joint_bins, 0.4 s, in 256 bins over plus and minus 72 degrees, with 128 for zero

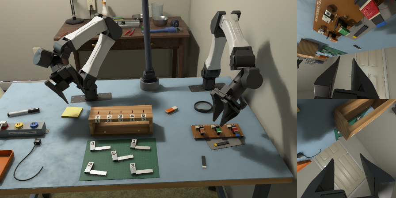R joints -57 -40 149 38 22 -25, 271 -348 136, 89 33 -31, -16 87 46, 75. L joints 3 19 95 40 48 -54, 483 188 97, 29 -69 -67, 92 38 0, 36. Camera 1311 -197 729, -85 12 -52, 15 99 -1

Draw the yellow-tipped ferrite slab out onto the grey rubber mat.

128 128 128 128 128 128 255 128 124 130 127 129 131 123
